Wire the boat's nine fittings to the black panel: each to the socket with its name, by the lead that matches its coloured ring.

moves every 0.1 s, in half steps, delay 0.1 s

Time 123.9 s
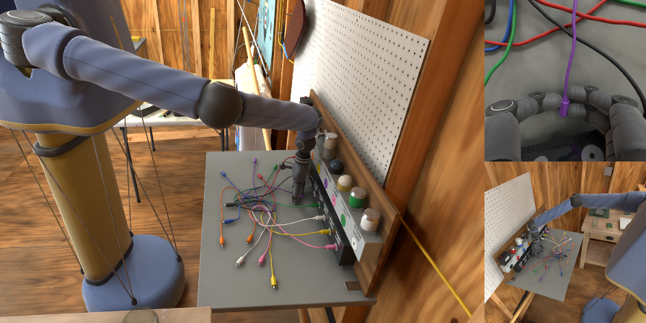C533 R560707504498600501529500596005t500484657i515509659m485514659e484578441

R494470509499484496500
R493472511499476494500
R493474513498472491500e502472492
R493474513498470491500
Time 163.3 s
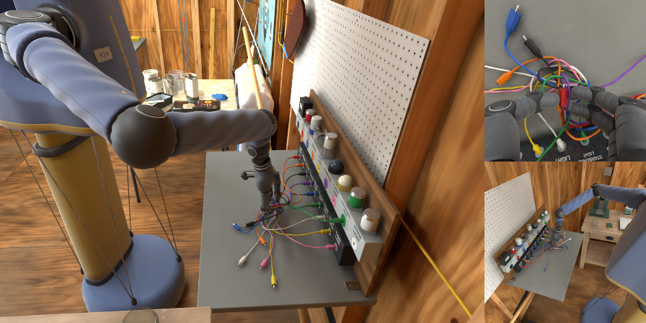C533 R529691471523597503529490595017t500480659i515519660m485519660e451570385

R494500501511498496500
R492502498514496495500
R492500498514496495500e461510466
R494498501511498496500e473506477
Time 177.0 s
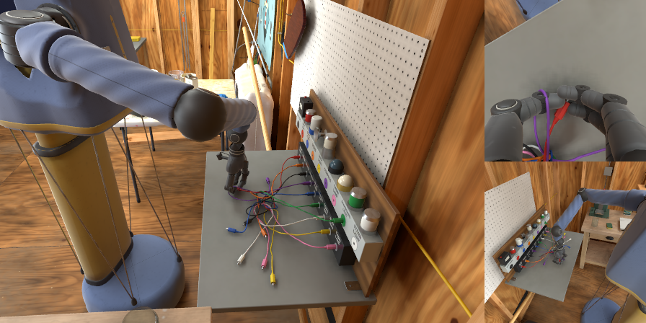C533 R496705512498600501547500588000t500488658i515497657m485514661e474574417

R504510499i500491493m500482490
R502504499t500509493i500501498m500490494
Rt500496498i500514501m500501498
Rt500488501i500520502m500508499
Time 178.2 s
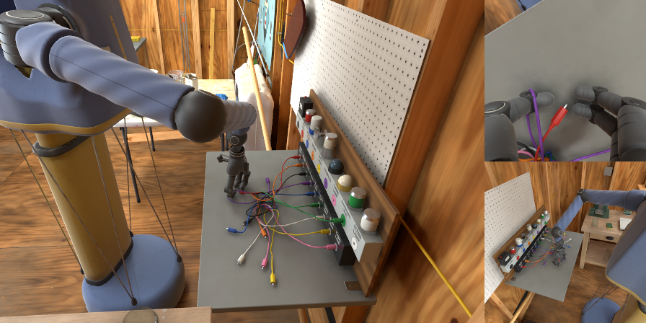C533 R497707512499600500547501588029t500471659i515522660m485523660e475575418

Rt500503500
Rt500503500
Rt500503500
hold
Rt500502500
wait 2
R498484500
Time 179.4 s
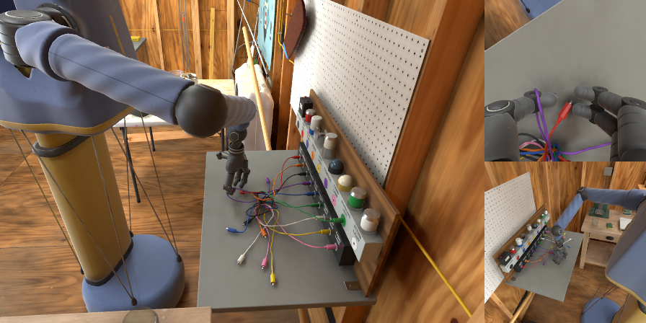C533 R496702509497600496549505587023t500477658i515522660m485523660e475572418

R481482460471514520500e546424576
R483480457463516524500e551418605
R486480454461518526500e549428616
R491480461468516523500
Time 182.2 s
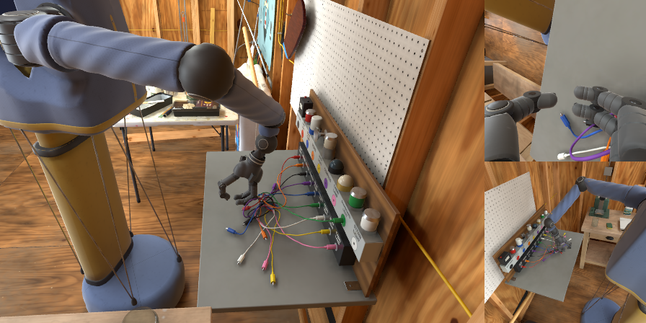C533 R492691479454588488585548521024t500476659i515522660m485522660e479551420

R489464512506472485500
R487456513508454483500
R487460513510436484500e502438509
R491470512511426486500e504442517
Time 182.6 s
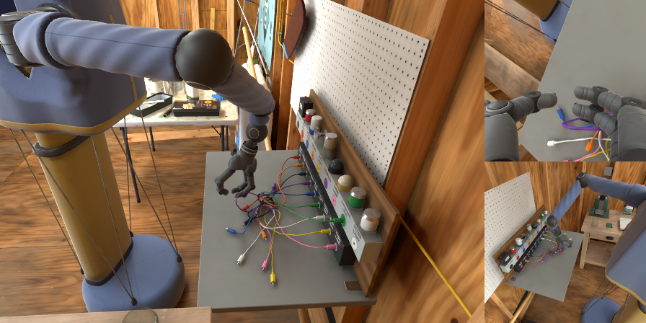C533 R491685480467593482581538546024t500476659i515522660m485522660e478543419

R495478511511420488500e503452515
R498484508510418492500e501460513
R499486506510418494500e498464508
R499490506509418496500
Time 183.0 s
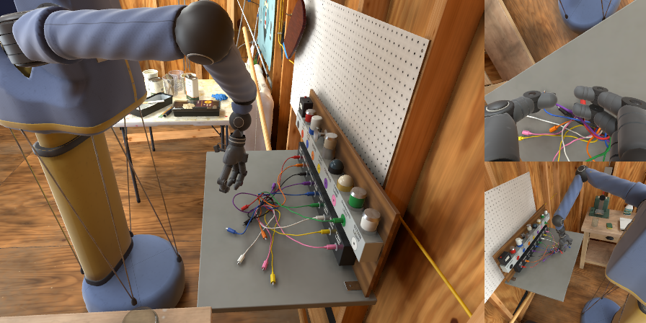C533 R491681482487596476541527587024t500476659i515522660m485522660e479531422

R501490504509418498500e485506468
R501492504510418500500e478516454
R502494500510418502500
R503494503508416502500
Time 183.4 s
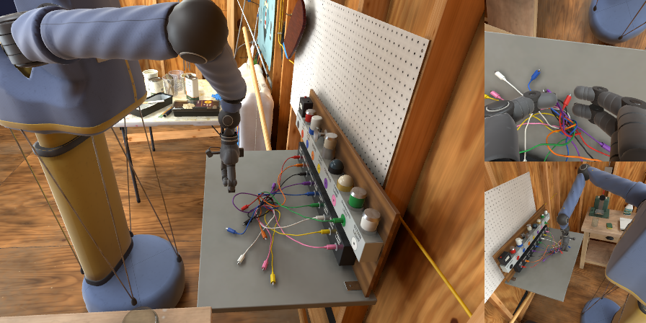C533 R491679482502598480481520596024t500476659i515522660m485522660e476529418

R503494505505416503500e481486469
R501496504505418503500e480484471
R503496503505418505500
R506496501503416505500e480486471
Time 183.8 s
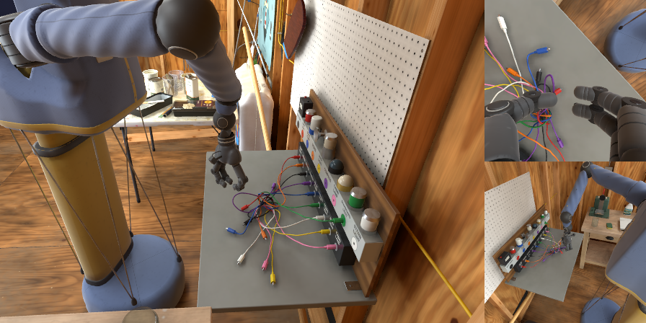C533 R493679483509599488427515566024t500476659i515522660m485522660e472526412

R506498501503416505500
R506500501503418507500e486486482
R505500503501418506500
R507498504499416506500
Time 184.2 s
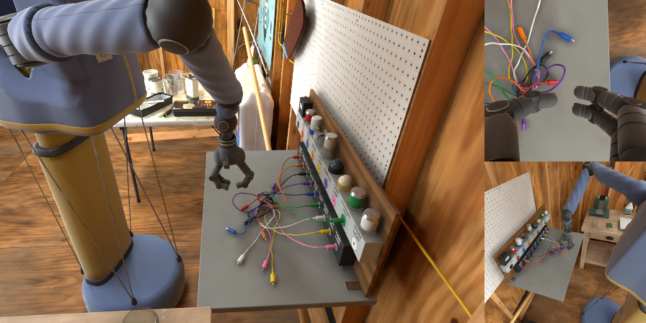C533 R494679483508600495401509510024t500476659i515522660m485522660e469522408

R507500504497416505500
R509502504497416503500t500502499i500498500m500498500e490530473
R510504502497416503500t500500499i500500501m500500501e482562453
R510508500497418503500t500503498i500498499m500498499e486564462
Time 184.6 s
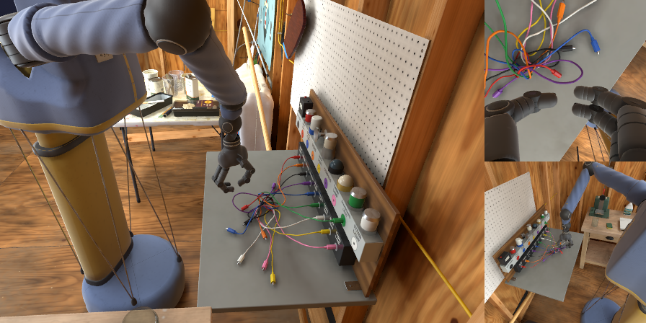C533 R496680483506600498415504448022t500477658i515522660m485521660e468523407

R514510503496418501500t500499500i500499500m500500501e497542485
R517514506496420499500t500500501m500499500e498542489
R521518507496428499500t500500501e500538492
R518520504498446500500e498540491
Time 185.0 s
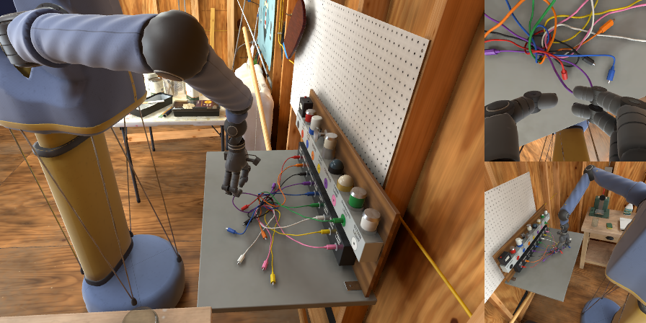C533 R500683483505600499460501408021t500477658i515521660m485521660e467533402

R516516502499464498500e495540486
R506510501500482498500e492532484
Re494514490
R497498503500500500500
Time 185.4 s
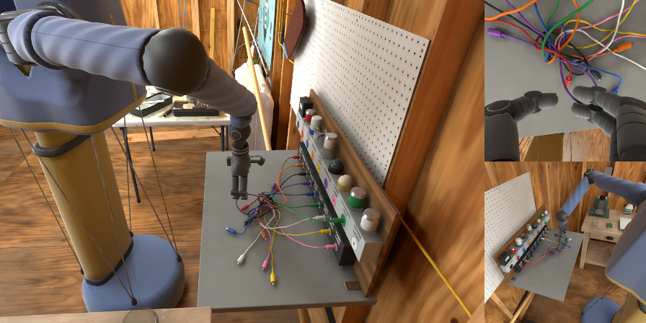C533 R503686483505600500482500402021t500478658i515521660m485521660e467540401

R499496504
hold
R500498500499500498500
R499494487497506487500
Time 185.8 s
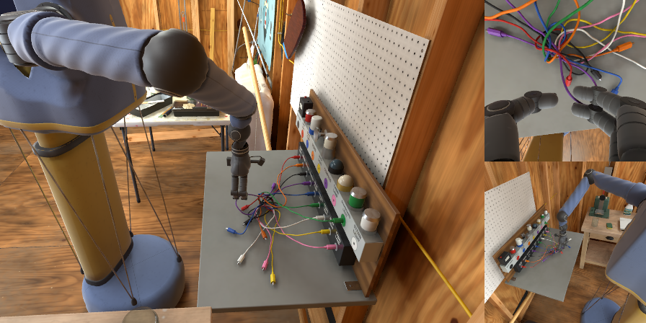C533 R503686484505600499482500402021t500478658i515521660m485521660e467541401

R498490475493514476500
R496494464492518465500
R496504458489520460500
R495514468489516469500
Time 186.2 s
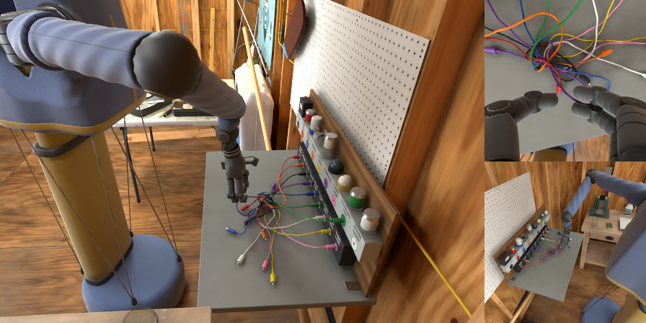C533 R503686477524597493472500404021t500478658i515521660m485521660e463540397

R498522481492510480500e494544490
R503528497494506488500e491566486
R503530507497502493500
R507526516497500493500
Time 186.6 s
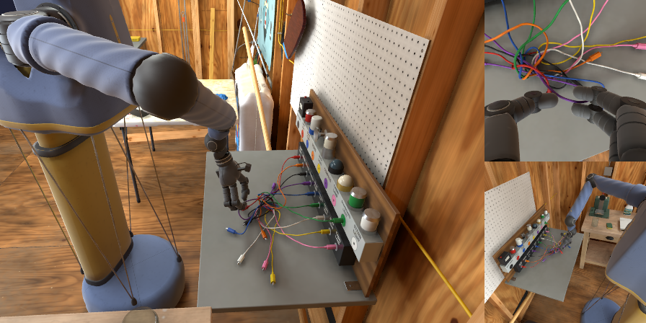C533 R503691473536592486466500406021t500478658i515521660m485521660e462550395

R507522524
R508516529497500495500
R510512527497500493500
R507508516
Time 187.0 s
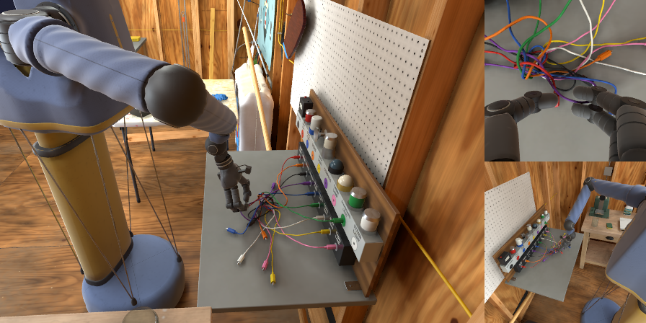C533 R506696477540590485466499406021t500478658i515521660m485521660e466556399

R501502506m500501500
hold
hold
hold
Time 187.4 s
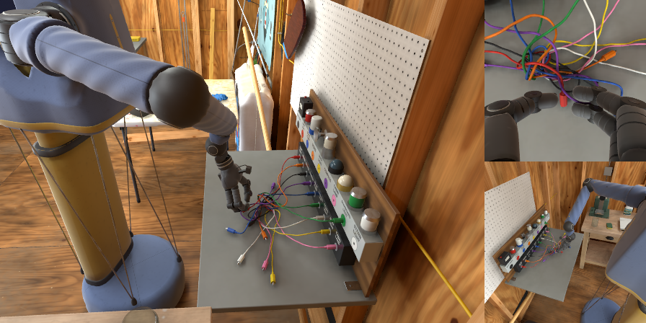C533 R506697478541590485466500406021t500478658i515521660m485521660e467557401

Rm500499500
R500496502501500502500
R498496501505502514500
R498496500509502525500
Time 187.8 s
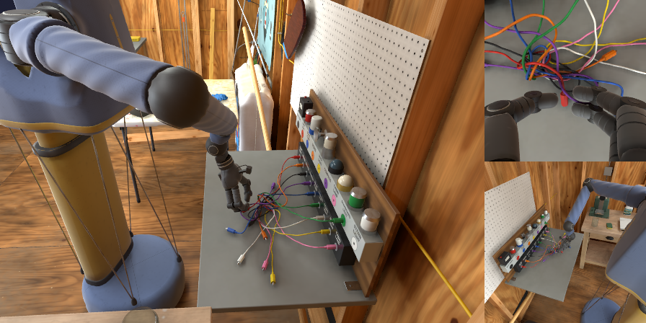C533 R506697478539591486466500406021t500478658i515521660m485521660e467557401

R498500500512502536500
R496508499517502543500
R496516501517504541500
R492520506515506534500
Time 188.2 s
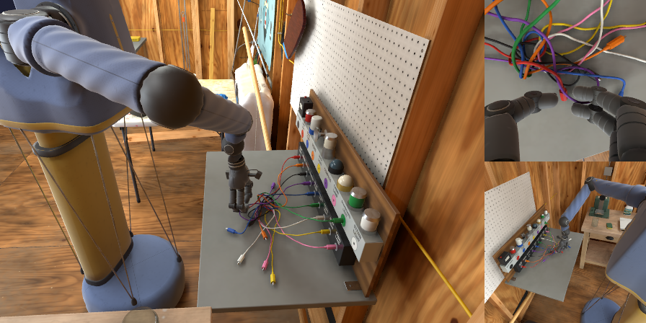C533 R505699478513599495464500407021t500478658i515521660m485521660e464556397

R482516514510506521500
R474510523504508507500
R471506528500510502500
R474506531500510500500e511510515
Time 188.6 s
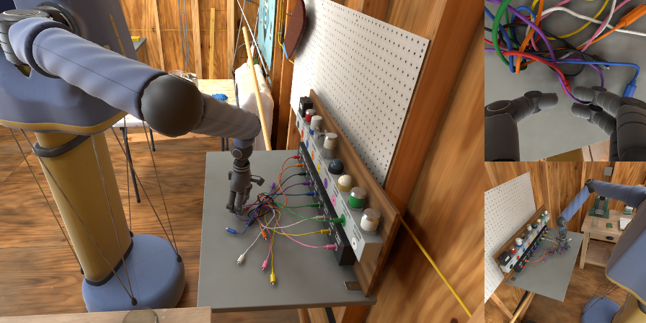C533 R501702482500600500458500409021t500478658i515521660m485521660e463560397

R482508533500510500500e512512517
R487508536500510500500
R493508537500510500500
R497510538500510502500
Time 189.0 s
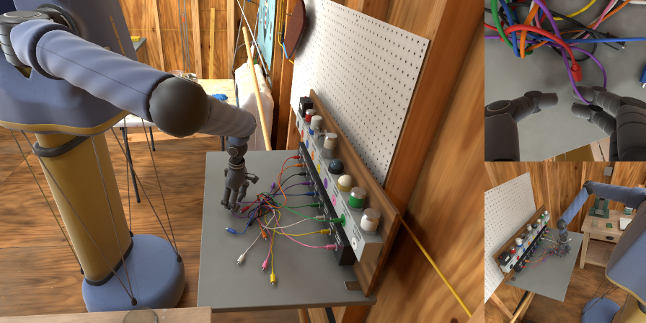C533 R497704489500600500451500413021t500478658i515521660m485521660e466562401

R503508538500510500500
R507506539500510500500
R512504538500510500500
R515500534499510498500
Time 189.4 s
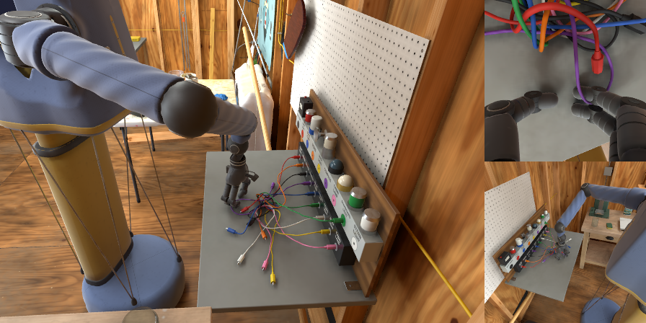C533 R499707497500600500445500417021t500478658i515521660m485521660e470566407

R513486522495504495500
R511472505492500490500
R509464488492494484500
R504466474488490481500
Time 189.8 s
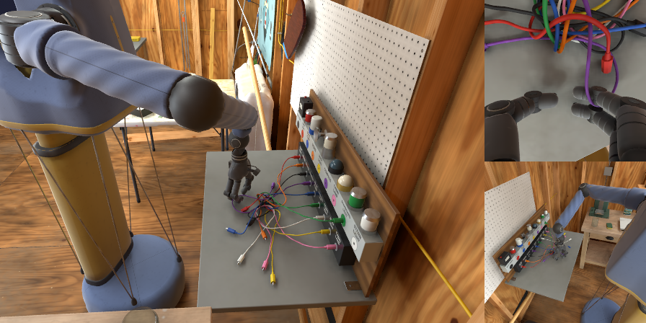C533 R502703499505600496443500418021t500478658i515521660m485521660e473565412

R507472461486486480500
R511480455487484478500
R511484451489484479500e486476474
R511484451489484479500
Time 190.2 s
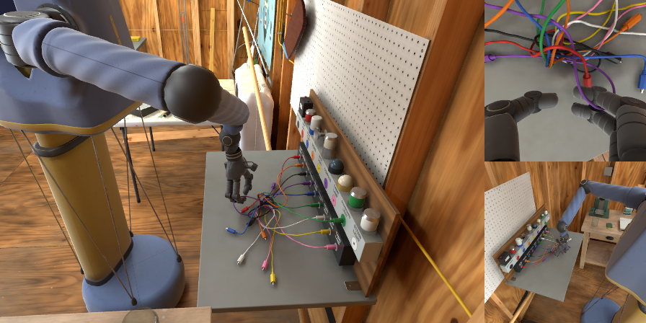C533 R504698490521597489452501412021t500478658i515521660m485521660e472559410

R510486457490484479500
R506488466492488484500
R505490481494494490500
hold
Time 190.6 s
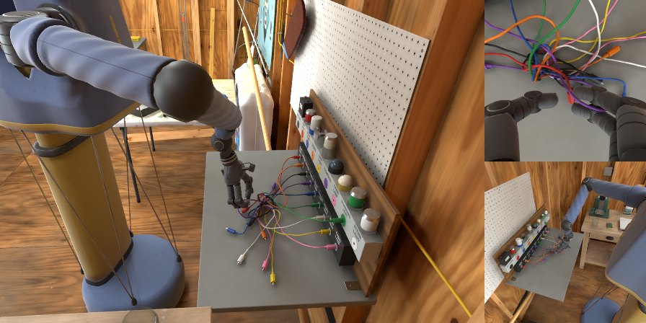C533 R507695481535593486462500408021t500478658i515521660m485521660e469555404

hold
hold
hold
R490494508494506488500
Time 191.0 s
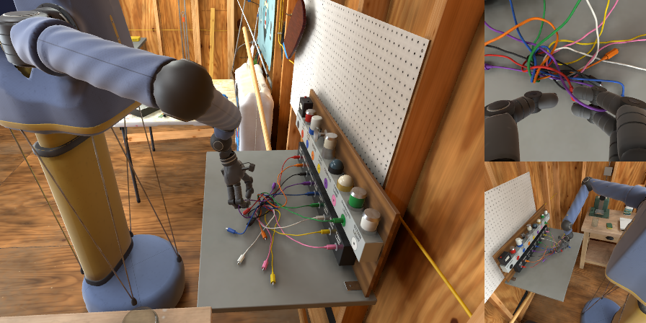C533 R507695481536592485462500408021t500478658i515521660m485521660e469555404

R482490514489514477500
R477488519486518472500
R478484524486518472500e552536601
R480484524487514476500e553522615
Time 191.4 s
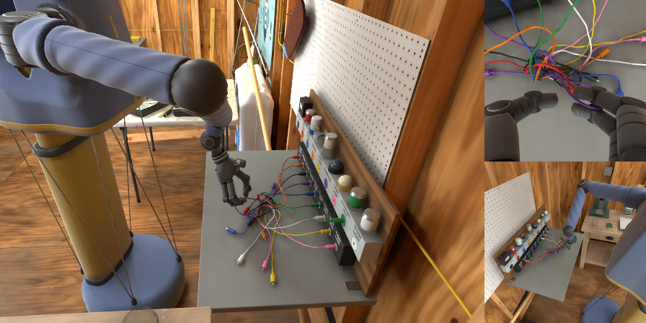C533 R504693483548584475453500412021t500478658i515521660m485521660e475557415

R483488521490512483500e556484628
R486486515491510488500e554452638
R485486513490508489500e549440649
R485484513490510491500e540442655
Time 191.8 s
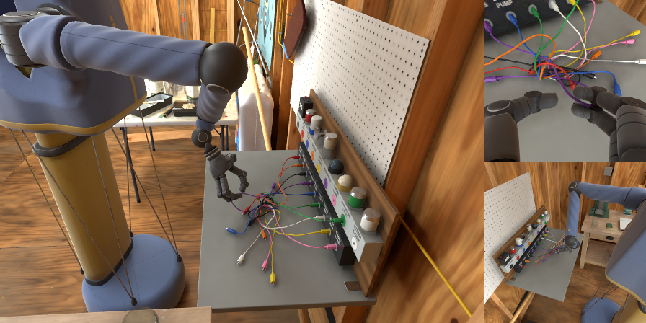C533 R501690486556576466447501415021t500478658i515521660m485521660e487555441

R486482515490510491500e527448656
R486482515492510492500e516460641
Re506478581
R496494501
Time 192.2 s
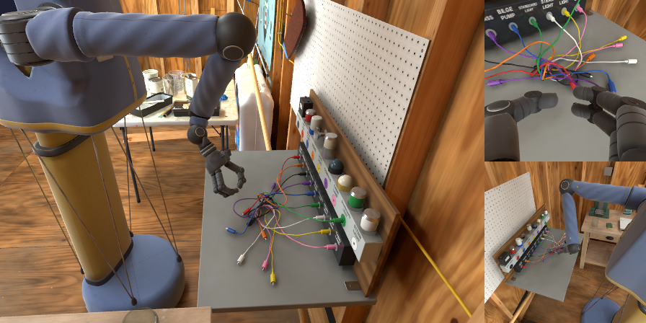C533 R499687489559570459442501418021t500478658i515521660m485521660e493544474

hold
hold
R497498503498500500500
R500496502500498500500
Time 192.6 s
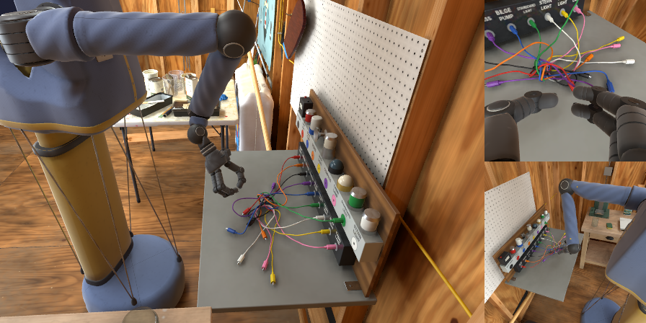C533 R499687488558570458441500419021t500478658i515521660m485521660e493542476

R504488491501486504500
R507480479504476507500e488454403
R506482473506472508500e483438399
R506484473504472507500e476438392
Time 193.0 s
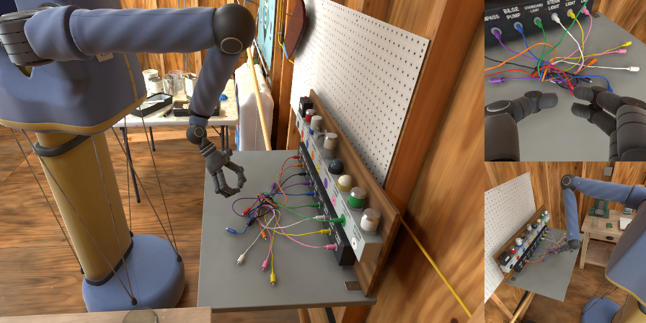C533 R500685485560572466451500413021t500478658i515521660m485521660e492538468

R510484474502472509500
R510486476504474509500
R510486476504474507500e442464334
R510490476504472507500e432482328
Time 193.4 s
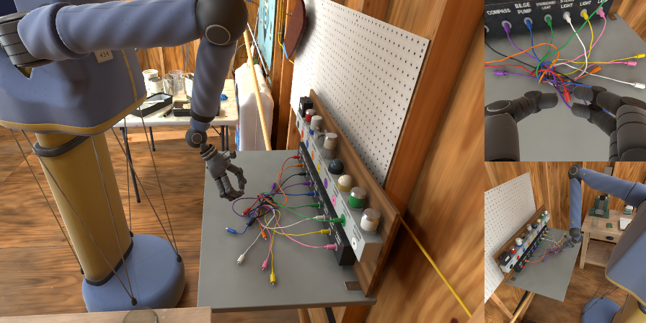C533 R502683479561577480470499405021t500478658i515521660m485521660e486527445

R510498476503472507500e423498330
R514500477503474505500e417508339
R514500477503474505500e413514352
R514500477503474505500e414516369
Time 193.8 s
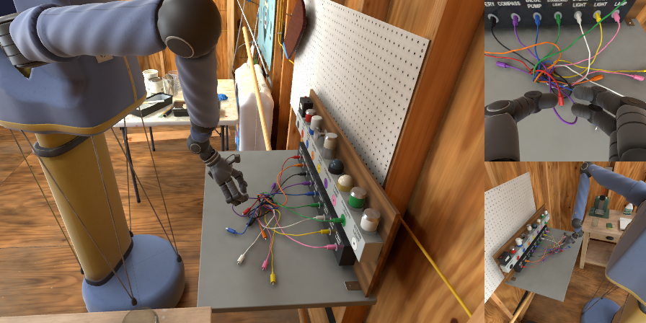C533 R505683474560580492489498401020t500478658i515521660m485521660e473525413

R514504475503472505500e416522384
R515508473503472505500e419526397
R511508480501478502500e439522426
hold
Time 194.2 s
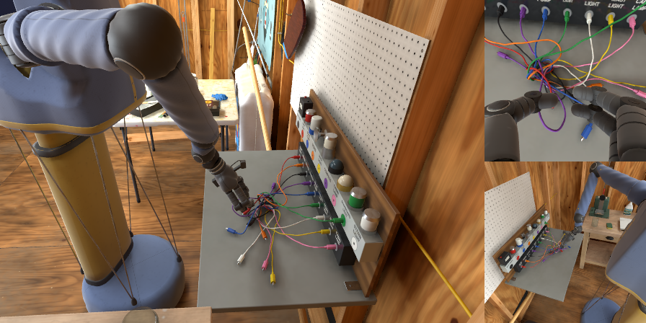C533 R508685468557582504508499400020t500478658i515521660m485521660e457529391

hold
R500496502
hold
hold
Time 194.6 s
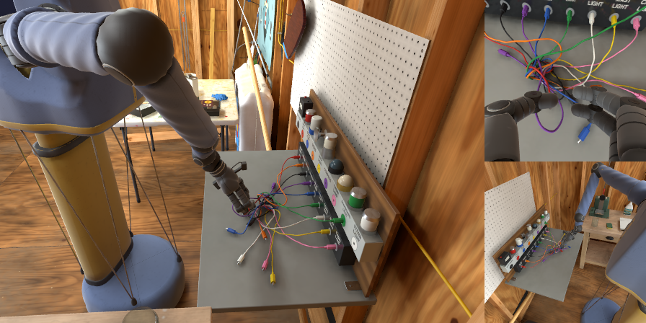C533 R508685468556582505511499401020t500478658i515521660m485521660e454530387

R498498500
hold
hold
R500506516500500498500e491530486
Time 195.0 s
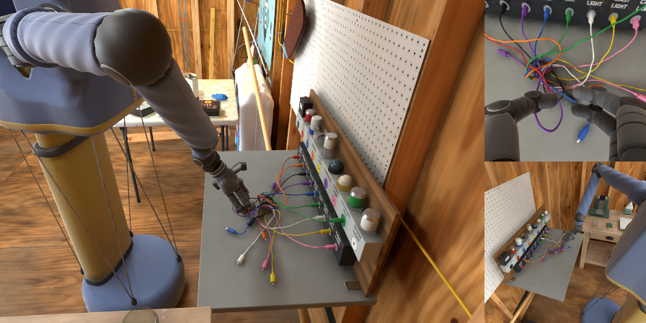C533 R508685467557582506511500401020t500478658i515521660m485521660e453530386

R502514527e485560476
R500520525501500496500e478572470
R500522518501500494500e477576468
R499524514e478568472
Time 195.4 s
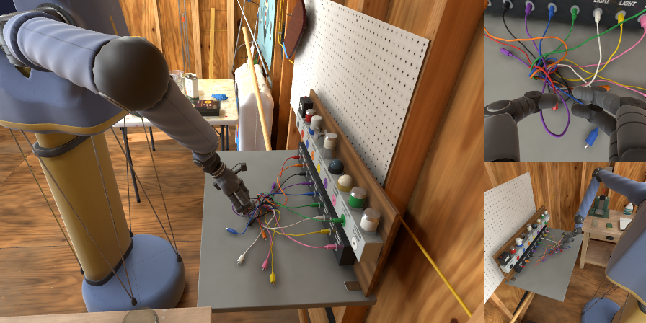C533 R509689472558581506511500401020t500478658i515521660m485521660e451540383

R496522516501500496500e478560478
R498518518501500494500e474564481
R495518521502500492500e472568481
R496520518e472564481
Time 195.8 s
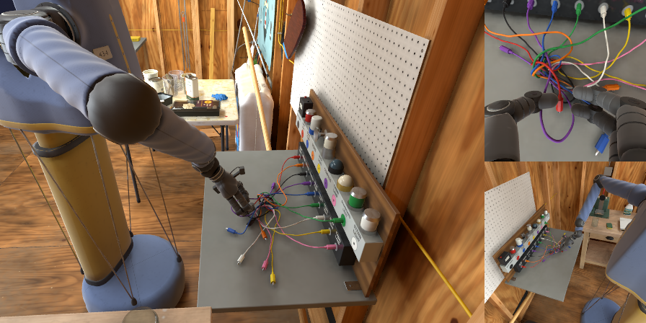C533 R508695475560579507511500401020t500478658i515521660m485521660e447554379

R499518512499500496500e478552487
R499522506
R500518502500500498500
R500508502
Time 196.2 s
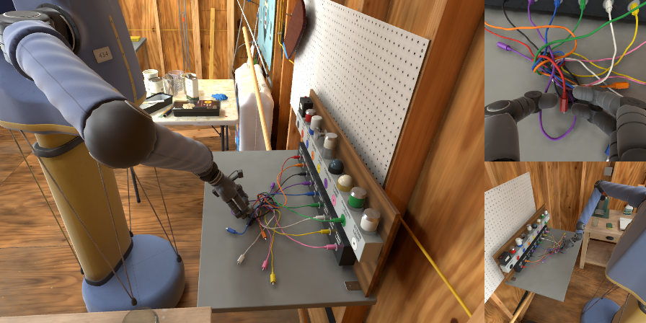C533 R508700476562578506510500401020t500478658i515521660m485521660e444565377

R498502501
hold
hold
hold
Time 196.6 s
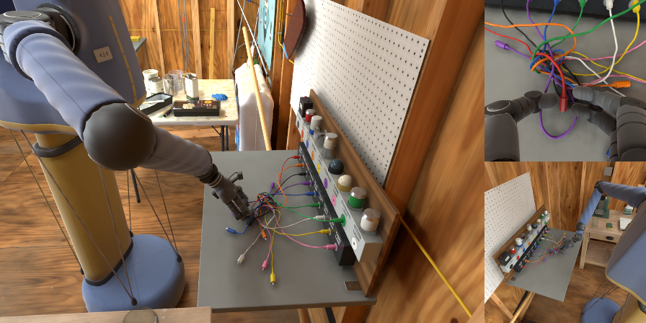C533 R508701476563578507511500401020t500478658i515521660m485521660e444566377

hold
R499496504
R501496506
hold
R499498504
hold
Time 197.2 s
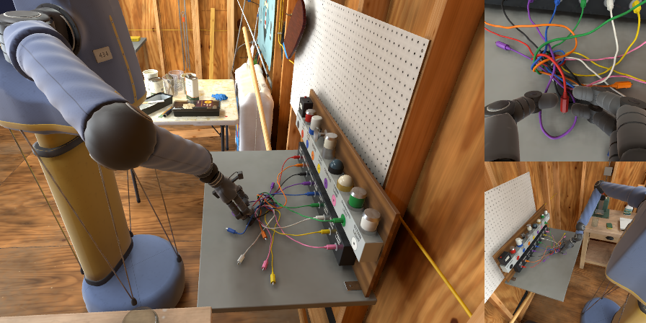C533 R508701477563578507511500401020t500478658i515521660m485521660e444566377

hold
R501504502501498496500
R503508503502498492500t500504500i500496500m500496500
R504506501500498492500t500505500i500495500m500495500
R502502499500498492500i500495500m500495500
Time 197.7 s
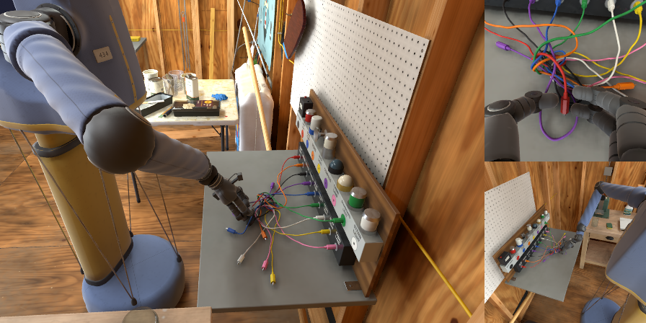C533 R509702477565576508512500401017t500479658i515519660m485519660e443568377

Rt500504500i500495500m500495500
Rt500503500i500495500m500495500
Rt500503500i500495500m500495500
Rt500499500i500495500m500499500
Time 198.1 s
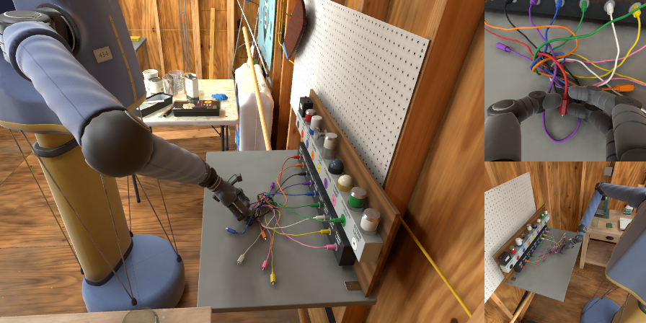C533 R510702477567574508512500401007t500484659i515513660m485514661e442569376

Ri500495500
Ri500495500m500501499
Ri500495500
Rt500505498i500497498m500496498
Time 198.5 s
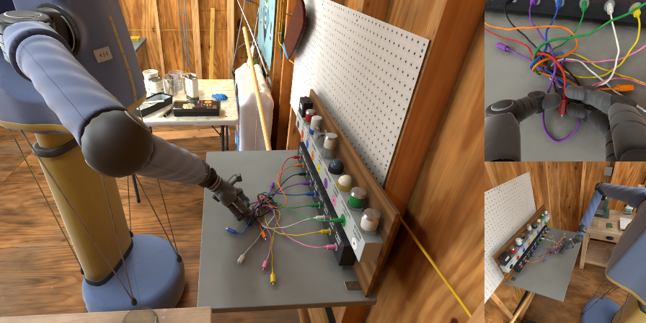C533 R510702477567574508512500401006t500482659i515508661m485514660e442569376

Rt500512493i500492494m500490495
Rt500519489i500487491m500484492
Rt500521487i500485490m500483491
Ri500484490
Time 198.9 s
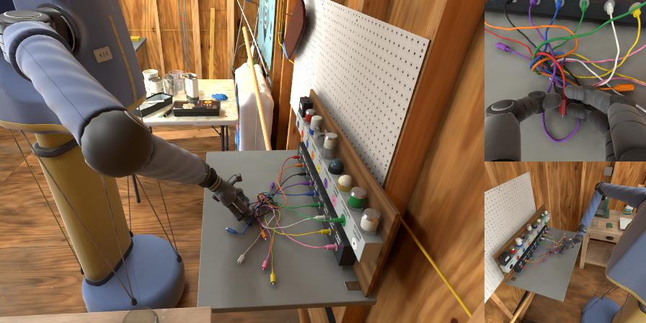C533 R509702477567574508512500401005t500483659i515508660m485513660e442569376

R499496504500500502500t500521485m500482490
R499482506498500510500t500522485i500483489
R497466505498500518500e499474496
R497458503496502524500e499478496
